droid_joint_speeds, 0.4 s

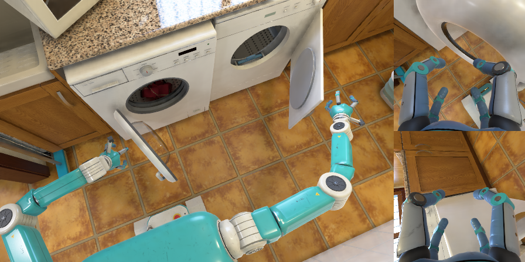R joints -8 87 -10 51 -28 0 1, 372 -942 685, 64 -65 -41, 31 71 -64, 66, tips 0 -40 123, 39 0 123, 0 39 123, -39 0 123. L joints 77 42 -65 112 -125 76 5, 509 56 666, 38 -27 -89, 10 -94 33, 66, tips 0 39 123, 39 0 123, 0 -40 123, -40 0 123. Torso joints 194. Camera 174 -169 1701, 28 -11 -95, -37 -93 0

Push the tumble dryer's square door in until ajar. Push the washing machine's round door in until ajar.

[-0.05, 0.04, -0.04, 0.14, 0.05, -0.13, 0.04, 0.48, 0.000, 0.000, 0.000, 0.000, 0.000, 0.000, 0.000, 0.000, 0.000, 0.000, 0.000, 0.000, 0.02, -0.06, -0.01, -0.06, -0.01, 0.00, 0.00, 0.47, 0.000, 0.000, 0.000, 0.000, 0.000, 0.000, 0.000, 0.000, 0.000, 0.000, 0.000, 0.000, 0.000]
